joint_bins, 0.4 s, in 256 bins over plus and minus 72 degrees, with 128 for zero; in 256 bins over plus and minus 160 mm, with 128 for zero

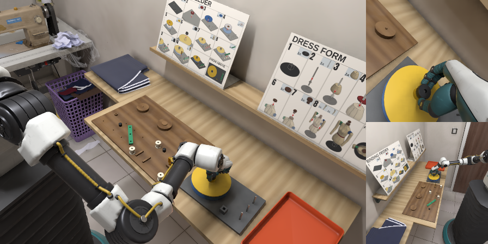R joints -9 57 98 48 -50 12, 427 -502 75, 0 0 -100, 100 -4 0, 25, tips 14 27 124, 24 68 125, 6 66 125, -10 42 56, -22 42 51. Torso joints 435. Base. Camera -245 -697 919, 67 34 -66, 51 -86 8

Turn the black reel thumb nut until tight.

145 97 127 68 84 192 23 128 131 127 128 127 127 127 127 128 128 128 128 128 128 128 128 128 128 128
